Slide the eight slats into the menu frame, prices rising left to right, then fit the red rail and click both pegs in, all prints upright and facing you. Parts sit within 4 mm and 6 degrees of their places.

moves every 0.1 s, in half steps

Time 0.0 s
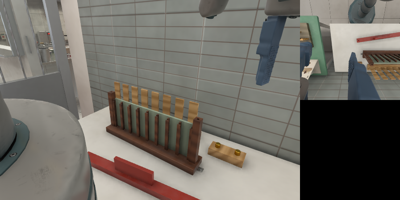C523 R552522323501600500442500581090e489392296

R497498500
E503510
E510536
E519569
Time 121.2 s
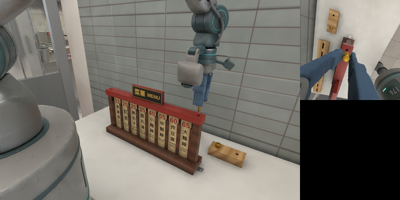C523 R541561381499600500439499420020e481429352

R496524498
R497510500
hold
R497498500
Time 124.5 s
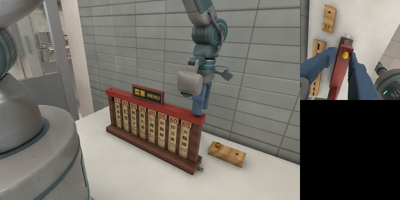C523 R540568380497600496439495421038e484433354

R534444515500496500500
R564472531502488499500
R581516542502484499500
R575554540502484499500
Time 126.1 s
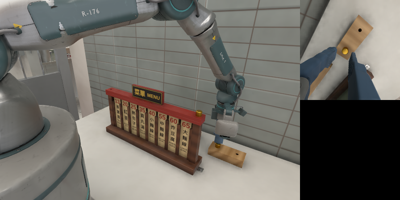C523 R573612398500600499470499405038e510482368

hold
hold
hold
R500506500
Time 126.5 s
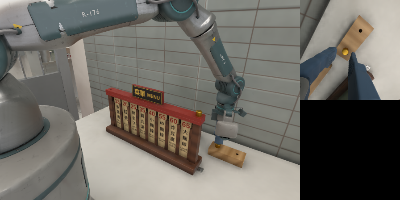C523 R573612398500600500470500405038e510483368

R501514502
R501528502
R501534504
R499530504
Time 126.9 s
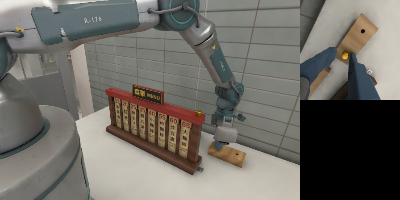C523 R574619399500600499470499405038e511488368

R500518506
R499506504
hold
R498498501502498499462
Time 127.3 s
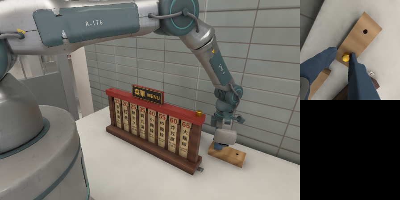C523 R574621400500600500470500405038e512491369

hold
R498498501500500500500
hold
hold
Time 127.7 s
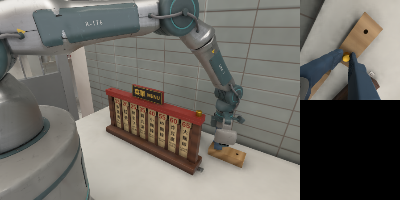C523 R574621400500600500470500404020e512491369

hold
R497496499
R497484499
R498468501
R496440501
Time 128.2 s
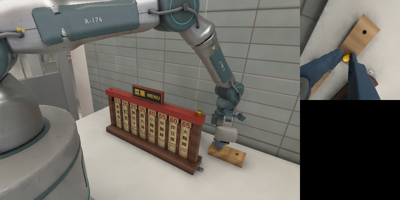C523 R574617400500600500471500404020e511489368

R492420502
R485400505
R474392510
R469390514
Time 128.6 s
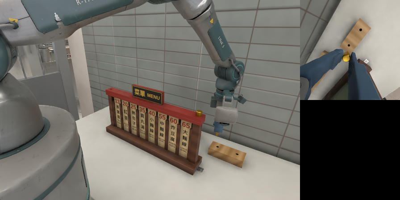C523 R570596401501600500471500404020e507472368

R465392515
R462394514
R460392514
R457394517
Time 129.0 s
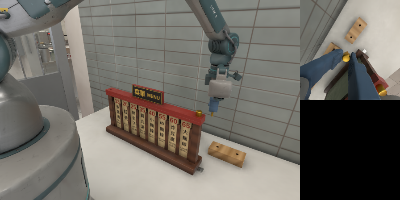C523 R563574404501600500471500404020e498455367

R451398519
R439410525
R426422531
R411442536
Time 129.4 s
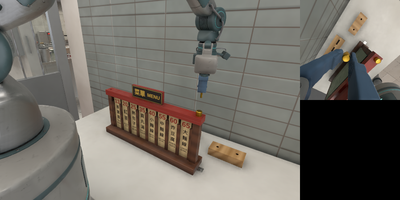C523 R549557410501600500470500404020e486440366

R403460538
R397478540
R398488542
R396496543500500500500
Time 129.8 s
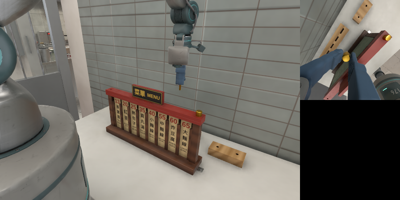C523 R528553419501600500470500404020e473431368

R395498541
R395496541
R395496541
R395498541
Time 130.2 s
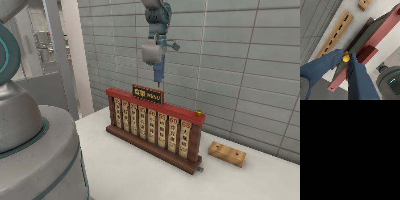C523 R506553428501600500470500405020e462427372

R397498538
R397496540
R397496540
R397498540
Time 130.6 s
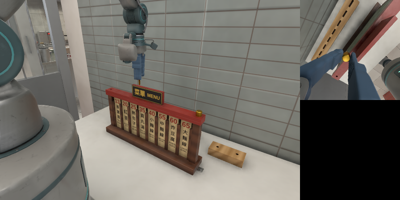C523 R485553436501600500470500404020e452425376

R397498538
R397496540
R397496540
R404498536
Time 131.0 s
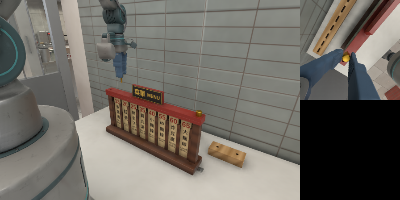C523 R466553444501600500470500404020e442424380

R416498532
R442498522
R466496513
R484496503
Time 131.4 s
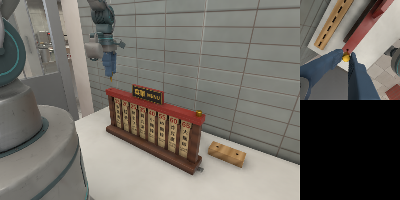C523 R452553450500600500470500404020e436425382

R494496500
hold
R497498499
hold
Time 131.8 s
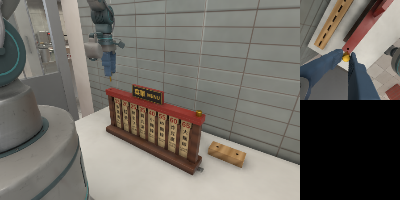C523 R451554450500600500470500404020e435425383

hold
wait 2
R501496496
R502496493
hold
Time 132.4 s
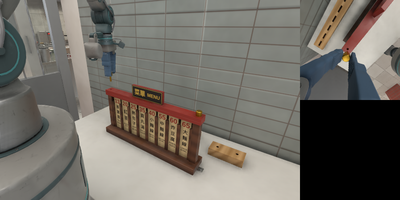C523 R452553450500600500470500404020e435425382

hold
hold
R497510497
R497524497
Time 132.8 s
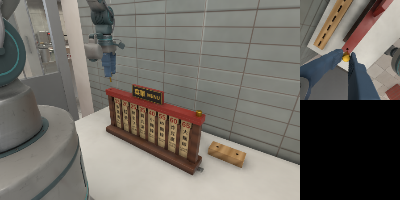C523 R451555450500600500470500404020e436425383

R497540497
R497546497
R496540495
R498524494
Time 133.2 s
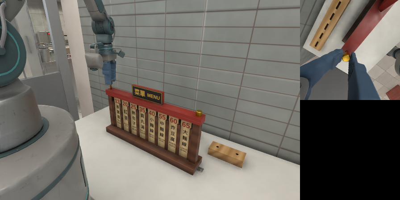C523 R451564450500600500470500404020e436429388

R499510496
hold
hold
hold
R501500497499500503500
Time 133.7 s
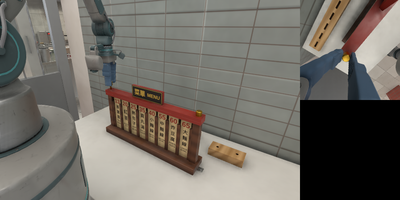C523 R451565450500600500470500404020e437430389

R501506497495500506500
R501512497495500506500
R501516497495500504500
R501522497
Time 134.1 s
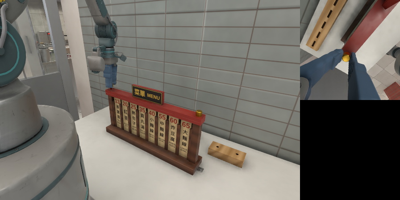C523 R451568450497600496471496404020e438432391

R501524496
R501524496
R501524496
R501516496
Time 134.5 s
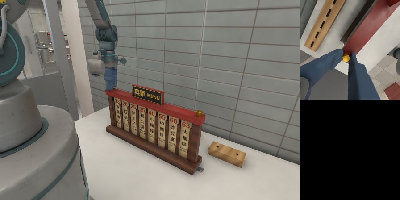C523 R451571450497600497471496404020e439434393

hold
hold
R501502496
R501496496
R501494496
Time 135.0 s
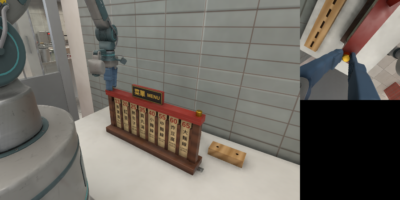C523 R451571450497600496471496404020e439434393

hold
hold
R501494496500502500517
hold
hold
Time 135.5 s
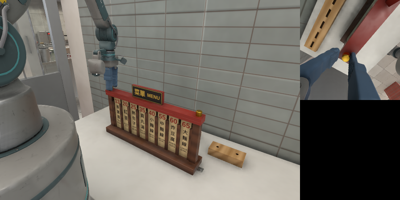C523 R451571450497600496470496405037e439434393

hold
hold
R498496494
R498488492
R498478492
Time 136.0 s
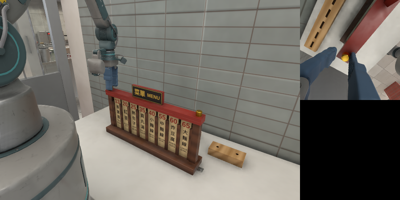C523 R451570449497600496470495405038e439433392

R499460492
R501438489500502500500
R505428469500508500500
R508430441502514499500
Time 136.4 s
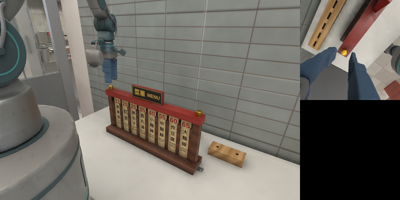C523 R452559446497600497468496405038e437427385

R512440418501520497500
R513452405501522497500
R514462401501524497500
R515466400501524497500
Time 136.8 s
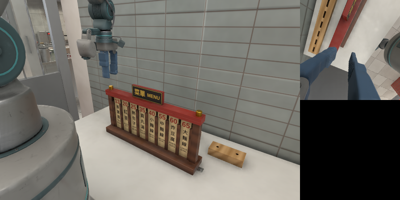C523 R454549428498600499453498412038e436416367

R515468404501522497500
R513472411501520497500
R510480430499514498500
R507486454498510497500
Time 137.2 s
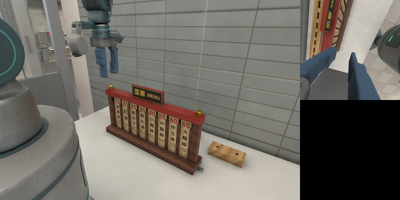C523 R457544410499600501441501419038e433409351

R504492475
R500496487
R500498493498502501500
hold
